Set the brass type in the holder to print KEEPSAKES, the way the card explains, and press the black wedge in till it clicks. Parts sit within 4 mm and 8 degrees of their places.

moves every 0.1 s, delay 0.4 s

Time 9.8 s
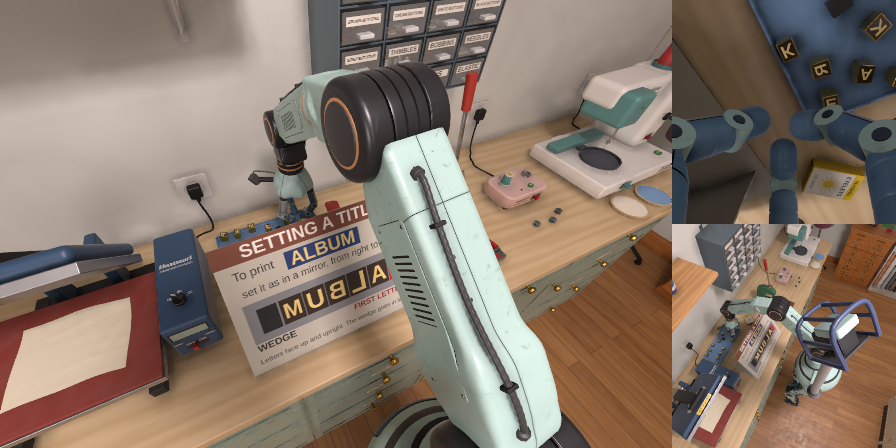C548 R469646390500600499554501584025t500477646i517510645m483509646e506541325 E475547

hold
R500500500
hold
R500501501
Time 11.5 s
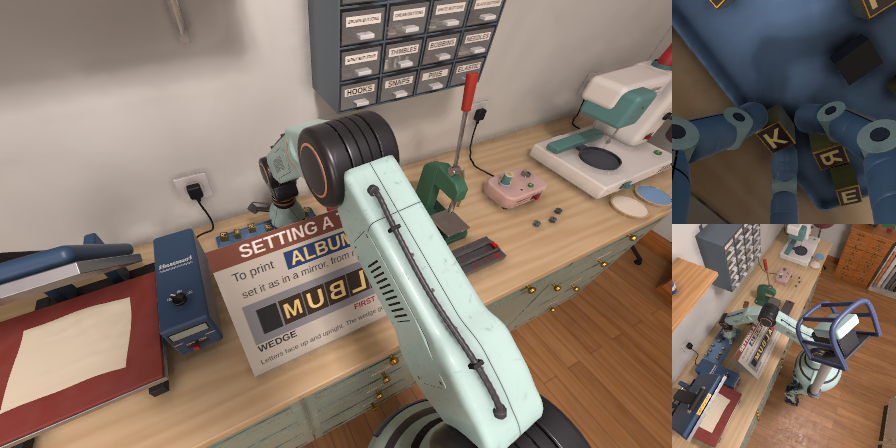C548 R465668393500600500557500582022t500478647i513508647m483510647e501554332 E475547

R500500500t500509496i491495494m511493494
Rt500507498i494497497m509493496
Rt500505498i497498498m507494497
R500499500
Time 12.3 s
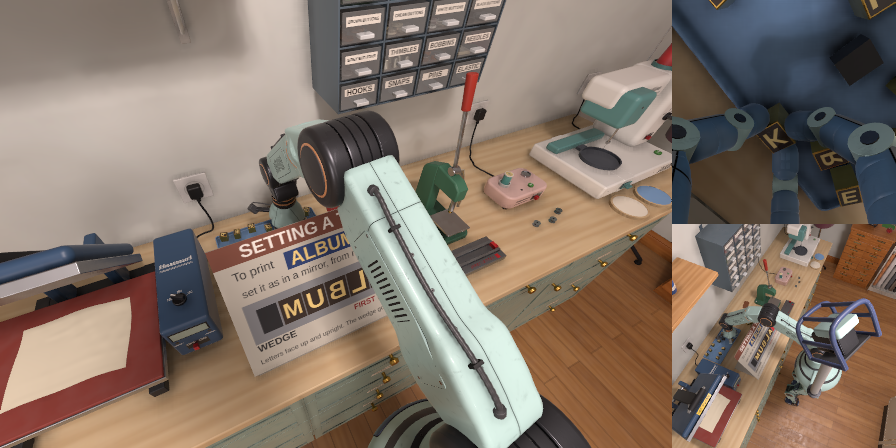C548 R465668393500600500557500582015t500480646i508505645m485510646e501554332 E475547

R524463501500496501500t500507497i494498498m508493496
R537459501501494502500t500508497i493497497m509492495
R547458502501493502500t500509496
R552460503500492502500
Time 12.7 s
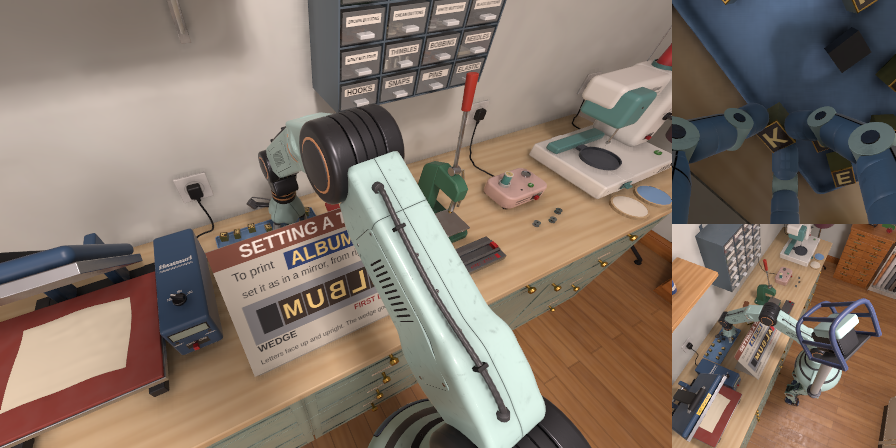C548 R466660393500600500557500582015t500480646i509504645m485509646e504547329 E475547

R554462505499491501500m509491494
R556461507498491501500
R556463507496491501500
R557465508495490500500
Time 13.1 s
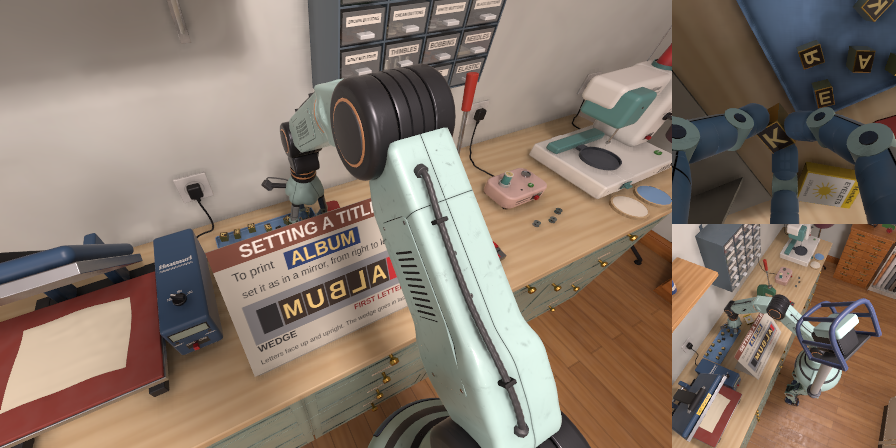C548 R483643394496600502549500587015t500481646i508505645m485509646e517533323 E475547

R558466509493490500500
R559469508492490499500
R562477503493489499500
R564486494496487498500
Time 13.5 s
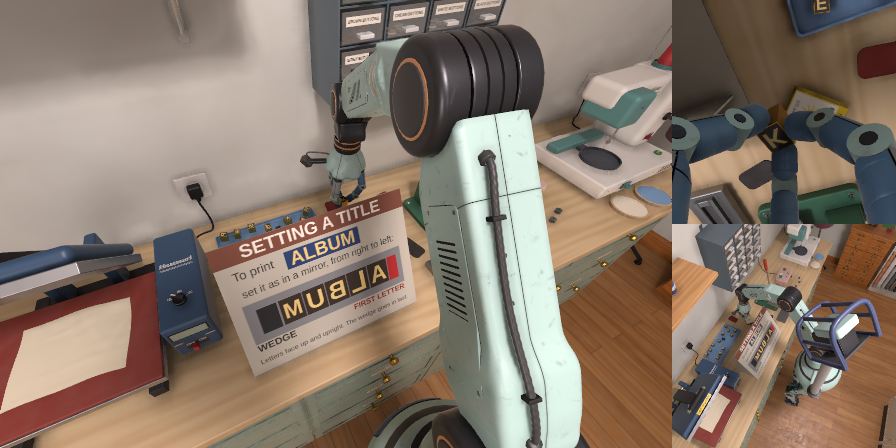C548 R507626396494600498536504593014t500481646i508505645m485509646e530527320 E475547

R563498483500487498500
R560508474505486497500
R557517470507484497500
R555524471508482497500
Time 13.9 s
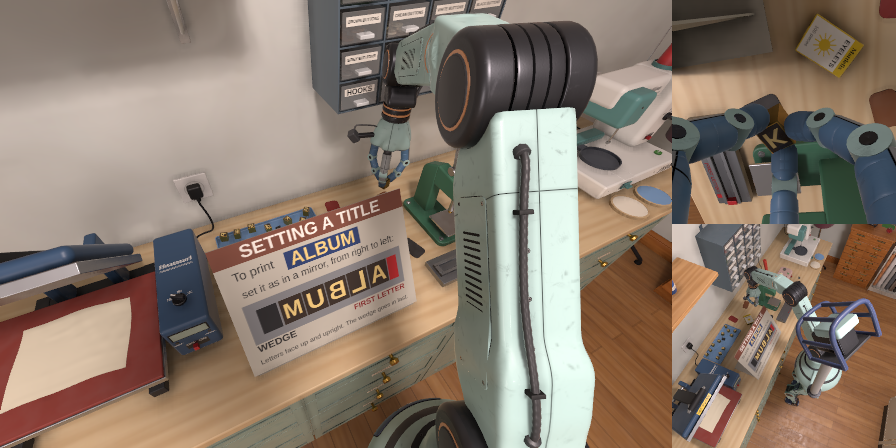C548 R534614398495599488521513597014t500481646i508505645m485509646e540527321 E475547

R555530478507478497500
R556534484505474497500
R554537492502471497500
R553541498501469497500
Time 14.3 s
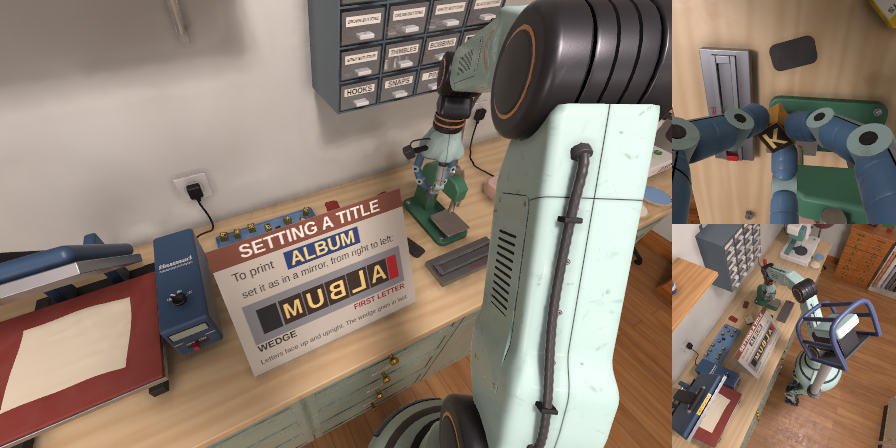C548 R559619387499600495498505600014t500481646i508505645m485509646e548519311 E475547

R549544503500469497500
R544544505499471497500
R534541505499476497500
R524536504499482498500
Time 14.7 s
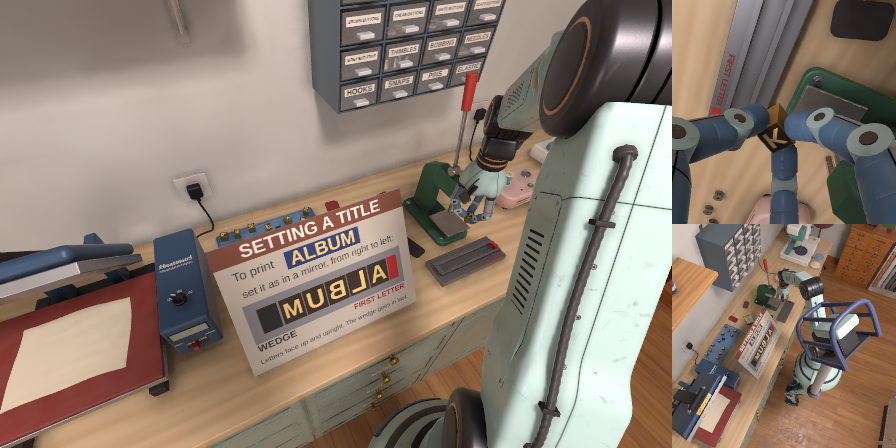C548 R584634382503600502459499591014t500481646i508505645m485509646e558523314 E475547

R513526503499490499500
R506517502500496499500
R501508501i495497497m509490495
hold
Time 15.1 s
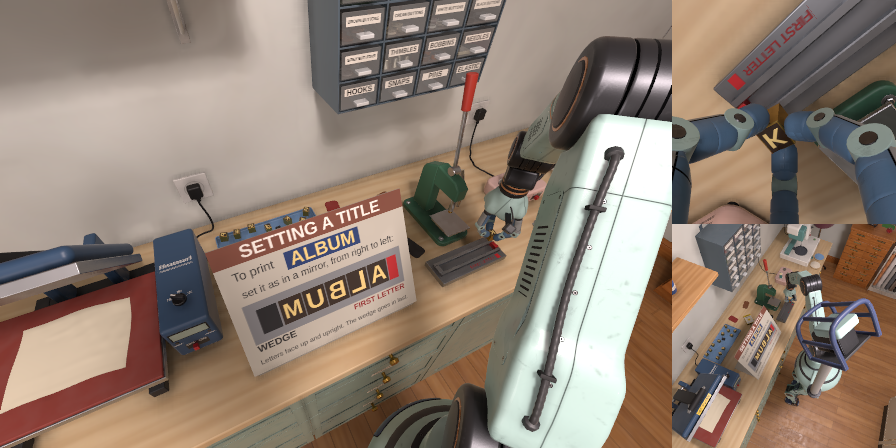C548 R601652383504600502427502568014t500481646i508505645m485509646e568534324 E475547

hold
hold
R502500503500497501500
R504500505500495502500
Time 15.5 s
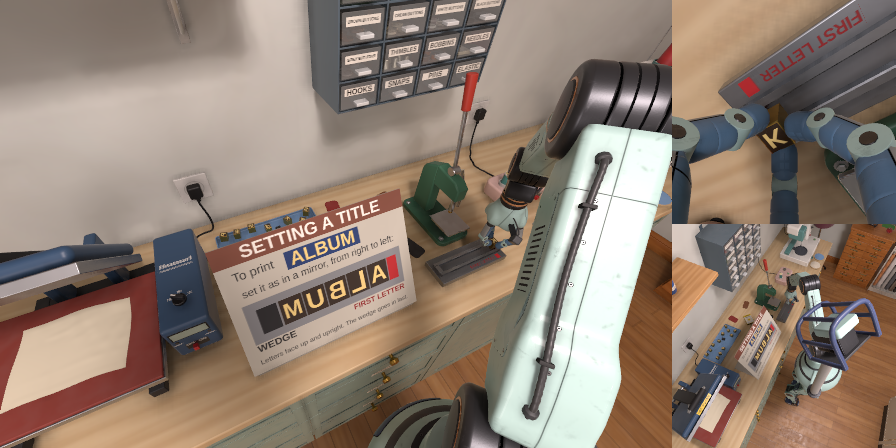C548 R603659383505600502423503563015t500481646i508505645m485509646e570536326 E475547

R503503503
R501507501
R500508500
R501507500
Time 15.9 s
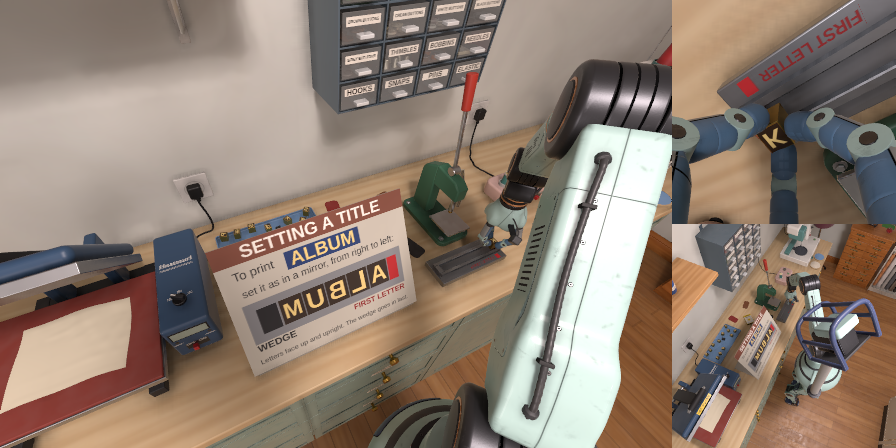C548 R604658384504600502422502562015t500481646i508505645m485509646e570537326 E475547

R501505501
R502504501
R502503501
R501502501
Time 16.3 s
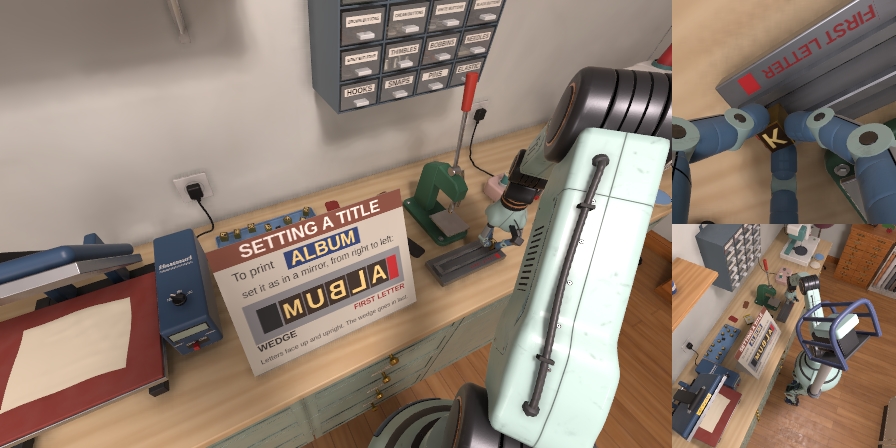C548 R604661385503600502420501560015t500481646i508505645m485509646e572539328 E475547

hold
hold
Ri496497498m510490494
hold
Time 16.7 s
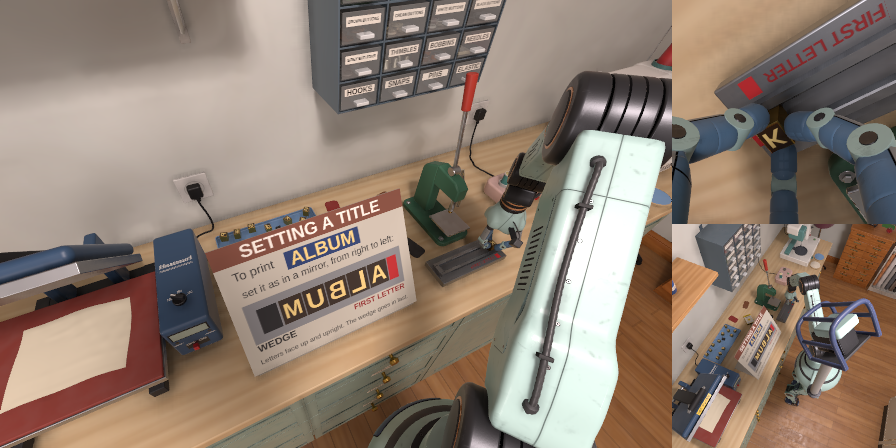C548 R605663385503600502420501560014t500481646i508505645m485509647e572540328 E475547

Rt500507497i497498498m507492495
R501501500t500502499i499499499m502497499
Rt500499500i501501500m499501500
R500501500t500497500i503502500m497502500
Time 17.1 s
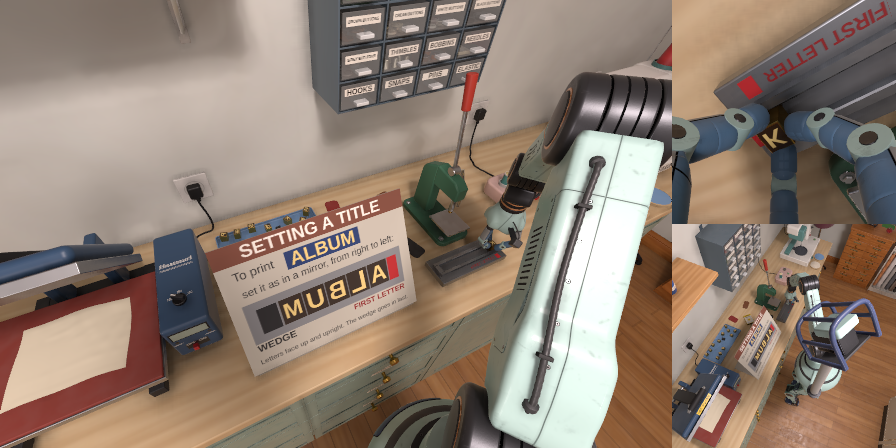C548 R605663385503600502420501560015t500481646i508505645m485509646e572540328 E475547

Rt500495500i504502500m496502500
hold
Rt500499500i508504501m497501500
R500499500t500501500i508505501
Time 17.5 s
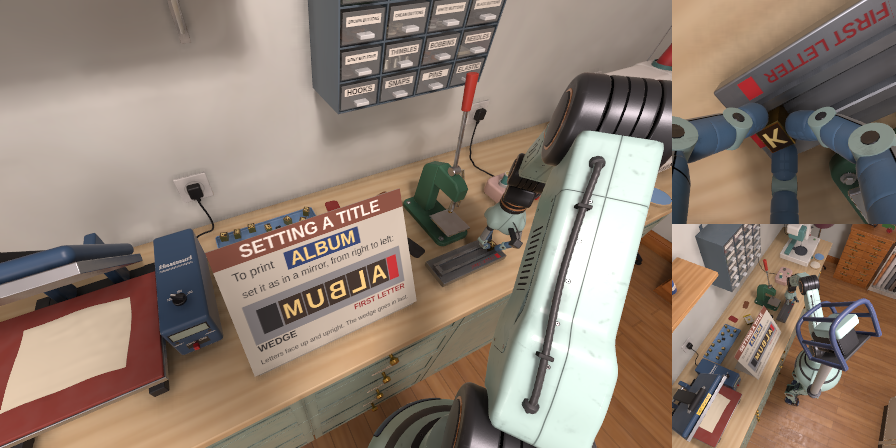C548 R605663385503600502420501560018t500479646i509506645m484510647e573541328 E475547

R500493500
R498485499
R487478493499499500500i502501501
R474473487499498500500
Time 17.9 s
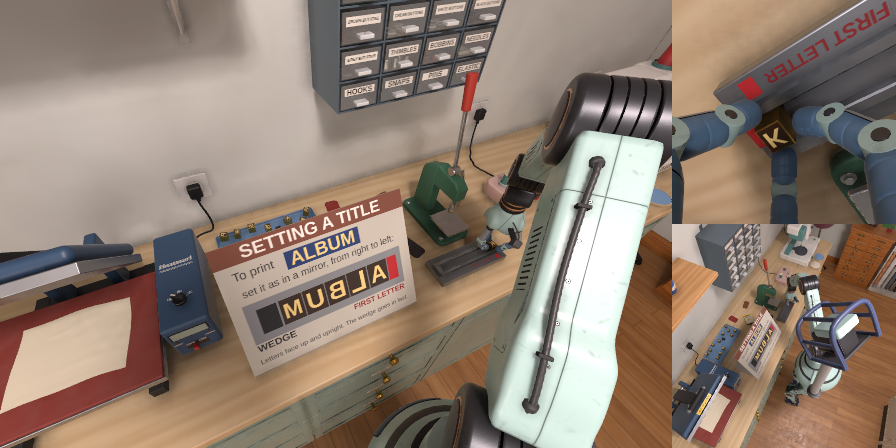C548 R605663385503600502420501560028t500476646i516509646m480512647e573541328 E475547

R459472481499497499500
R448472478498497499500
R442473484496498501500
R439473494494501502500
